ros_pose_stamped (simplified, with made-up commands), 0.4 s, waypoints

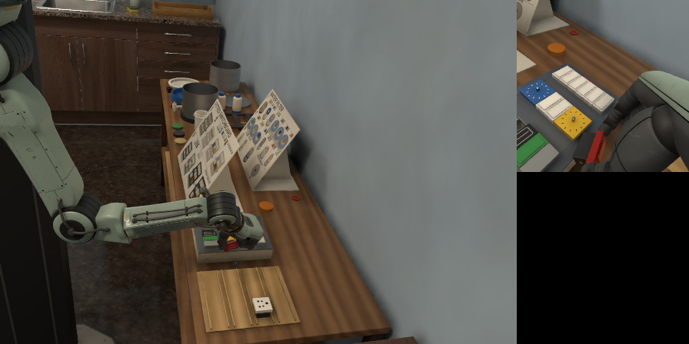R 250 509 91, -36 -3 -93, 6 100 -6, 25, tips 20 23 149, 20 81 150, 8 53 79, -13 50 70. Base. Camera 1085 -117 927, -67 55 -49, 58 81 12
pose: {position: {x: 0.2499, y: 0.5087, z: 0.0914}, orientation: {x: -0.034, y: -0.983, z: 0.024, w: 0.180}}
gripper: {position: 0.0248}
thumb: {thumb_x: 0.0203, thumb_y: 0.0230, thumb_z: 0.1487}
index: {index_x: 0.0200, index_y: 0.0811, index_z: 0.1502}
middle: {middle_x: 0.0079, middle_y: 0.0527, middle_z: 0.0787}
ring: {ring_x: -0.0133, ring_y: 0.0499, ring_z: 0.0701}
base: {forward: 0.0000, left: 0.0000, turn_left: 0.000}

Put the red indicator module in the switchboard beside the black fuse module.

pose: {position: {x: 0.2166, y: 0.5088, z: 0.1021}, orientation: {x: -0.071, y: -0.996, z: 0.020, w: 0.040}}
gripper: {position: 0.0100}
thumb: {thumb_x: 0.0219, thumb_y: 0.0432, thumb_z: 0.1448}
index: {index_x: 0.0230, index_y: 0.0611, index_z: 0.1443}
middle: {middle_x: 0.0079, middle_y: 0.0533, middle_z: 0.0765}
ring: {ring_x: -0.0133, ring_y: 0.0507, ring_z: 0.0680}
base: {forward: 0.0001, left: 0.0000, turn_left: 0.000}
